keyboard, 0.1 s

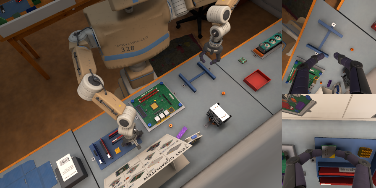R -133 1048 259, 0 100 0, -84 0 -55, 31, tips 0 -25 130, 0 22 130. L 304 875 653, 0 100 0, 93 0 -38, 24, tips 0 21 146, 0 -20 146. Base. Camera 1866, -7 88 47, 100 8 0

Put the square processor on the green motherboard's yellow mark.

R> d3 r6 w5 e2 x15
